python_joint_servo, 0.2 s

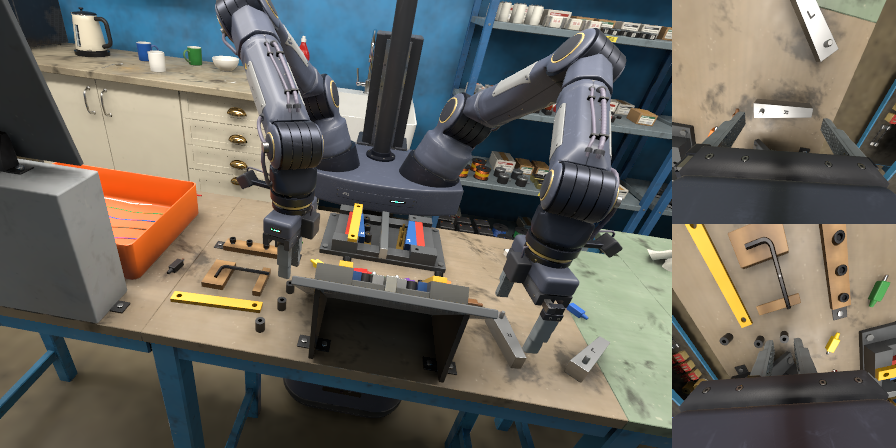R joints 3 51 20 79 -40 62 -46, 559 -140 60, 0 0 -100, -98 20 0, 28. L joints 9 51 14 67 -33 67 -69, 601 244 70, 0 0 -100, 99 12 0, 110. Torso joints 580. Base. Camera 1085 -26 487, -85 -6 -52, -14 99 10
right.servo_j([0.056, 0.882, 0.344, 1.381, -0.702, 1.090, -0.802])
right.gripper.move(0.028)
left.servo_j([0.160, 0.889, 0.238, 1.162, -0.582, 1.168, -1.207])
left.gripper.move(0.110)
torso.move(0.580)
base.move(0.000, 0.000, 0.000)

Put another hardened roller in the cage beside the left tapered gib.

right.servo_j([0.056, 0.904, 0.334, 1.386, -0.712, 1.064, -0.792])
